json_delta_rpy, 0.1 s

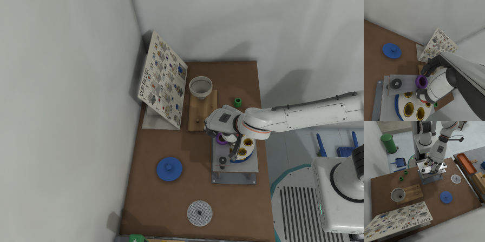R 576 -96 207, -11 -14 -98, 83 -56 -1, 57, tips 22 28 176, 34 105 178, 9 107 177, -14 57 89, -31 56 80. Base. Camera 596 445 1173, 13 -53 -84, -99 -8 -10

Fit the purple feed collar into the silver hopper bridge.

{"arm": {"position": {"x": 1.9, "y": -5.2, "z": 10.9}, "rotation": {"roll": 0.2, "pitch": 0.0, "yaw": 0.5}, "grip": 0.61, "thumb": {"thumb_x": 0.0, "thumb_y": -7.1, "thumb_z": 0.0}, "index": {"index_x": 0.0, "index_y": 5.6, "index_z": 0.0}, "middle": {"middle_x": -0.1, "middle_y": 4.8, "middle_z": -0.1}, "ring": {"ring_x": 0.1, "ring_y": 0.0, "ring_z": 1.7}, "little": {"little_x": 0.7, "little_y": -0.8, "little_z": 2.0}}}
